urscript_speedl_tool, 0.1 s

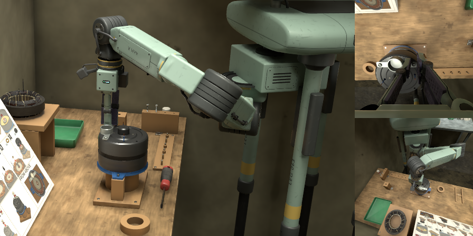R -148 585 1471, 0 100 0, 9 0 100, 14. Base. Camera 768, 2 36 93, 100 -6 0

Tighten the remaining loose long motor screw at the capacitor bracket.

speedl(in_tool([0.001, -0.005, 0.002, 0.01, 0.01, 0.03]), a=5)
rq_move(241)
set_base([0.000, 0.000, 0.00])
